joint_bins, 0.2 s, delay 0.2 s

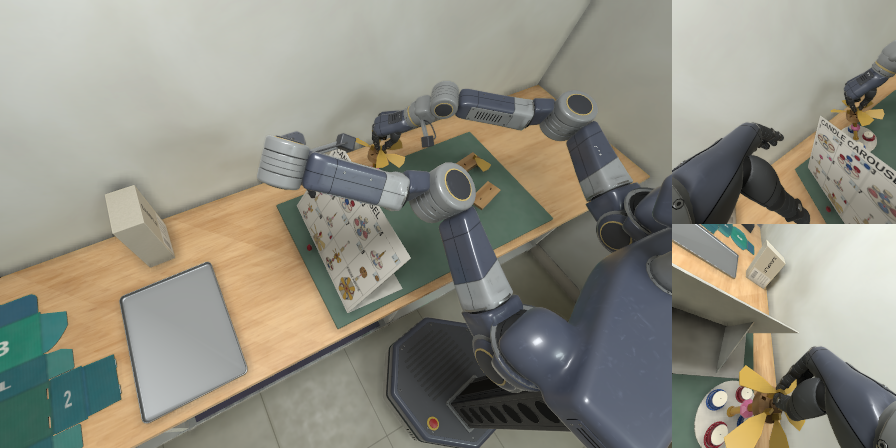R joints 17 100 -94 60 96 -50 -7, 669 -20 246, 17 -6 -98, 67 74 7, 0, tips 15 38 124, 17 53 126, 6 45 63, -10 42 56, -22 42 51. L joints -9 111 75 60 -55 -107 -57, 602 290 417, 2 -23 -97, -93 35 -10, 96, tips 15 12 123, 21 -106 124, 4 -106 125, -13 -107 122, -28 -104 102. Torso joints 566. Base. Camera 198 537 981, 39 -33 -86, -60 -80 4

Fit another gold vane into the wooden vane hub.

128 128 128 129 128 128 128 1 128 128 128 128 128 128 128 128 128 128 128 128 128 128 128 128 128 128 128 128 128 128 255 128 128 128 128 128 128 128 128 128 128 128 128 128 128 128 128 128 128 128
